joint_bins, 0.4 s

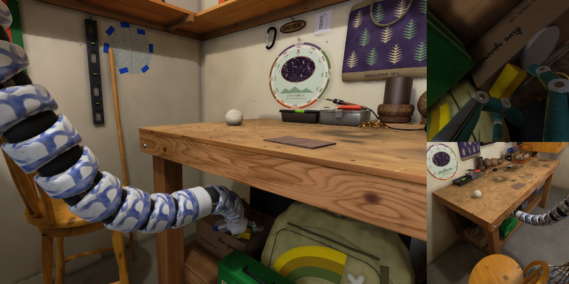R joints 0 10 4 15 26 -19 -34, 875 -163 479, 53 25 -81, 73 34 59, 91, tips 0 27 98, 58 33 147, -58 33 147. Torso joints 443. Camera 130 -757 1057, 69 71 -17, 72 -70 0

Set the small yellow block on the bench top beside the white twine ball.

128 130 127 124 129 131 123 165 128 129 130 128 128 128 128 128 128 128
